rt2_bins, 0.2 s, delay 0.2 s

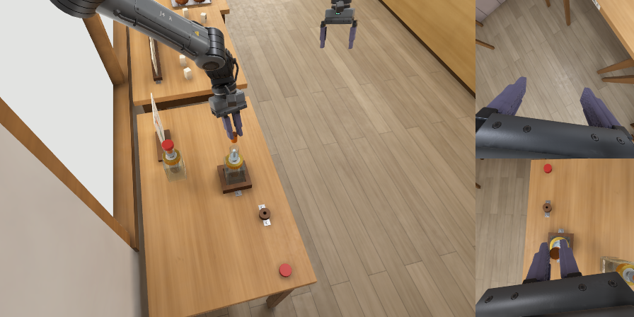R 275 -462 275, 35 -30 -89, -65 -76 0, 20. L 468 69 297, 24 -39 -89, -96 6 -28, 94. Base. Camera 485 -956 944, -21 51 -83, 92 39 1

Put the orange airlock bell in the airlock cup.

0 128 128 123 128 128 128 255 128 128 128 128 128 128 0 128 128 128
